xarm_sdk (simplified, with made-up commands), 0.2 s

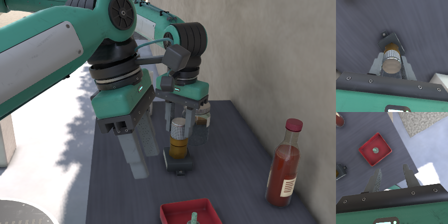R 479 -430 202, 28 -13 -95, -40 -92 1, 51. L 596 -160 98, 0 0 -100, -73 69 0, 38. Base. Camera 414 -867 495, 19 88 -44, 98 -19 4
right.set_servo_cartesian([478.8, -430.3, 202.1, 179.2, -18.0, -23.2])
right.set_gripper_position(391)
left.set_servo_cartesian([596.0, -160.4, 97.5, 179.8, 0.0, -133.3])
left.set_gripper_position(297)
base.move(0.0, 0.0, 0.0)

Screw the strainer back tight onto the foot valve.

right.set_servo_cartesian([479.4, -430.4, 201.7, 179.2, -17.9, -23.2])
left.set_servo_cartesian([599.5, -160.0, 97.5, 179.8, 0.0, -160.4])
left.set_gripper_position(220)
base.move(0.1, -0.1, 0.0)
